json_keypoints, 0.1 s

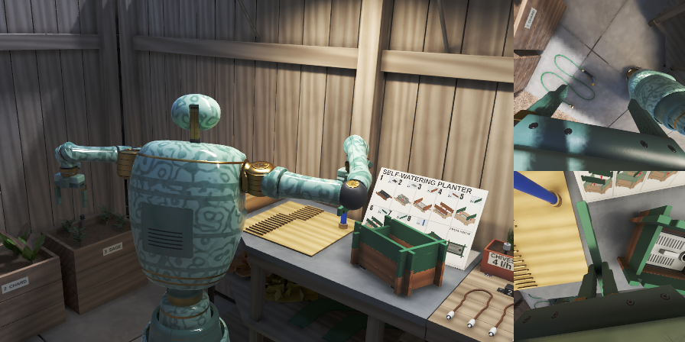R 321 -533 195, -1 0 -100, -35 -94 0, 11. L 174 574 100, 0 0 -100, 0 -100 0, 110. Base. Camera -1385 -631 813, 92 25 -29, 27 -96 3
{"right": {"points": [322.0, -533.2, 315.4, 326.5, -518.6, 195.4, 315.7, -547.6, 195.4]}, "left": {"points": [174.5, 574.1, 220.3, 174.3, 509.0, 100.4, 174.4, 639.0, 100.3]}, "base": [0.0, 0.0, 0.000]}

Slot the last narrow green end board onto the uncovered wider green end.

{"right": {"points": [302.0, -571.2, 325.9, 305.6, -563.1, 205.9, 295.5, -580.4, 206.1]}, "left": {"points": [174.6, 574.2, 220.5, 174.5, 509.1, 100.5, 174.5, 639.1, 100.4]}}
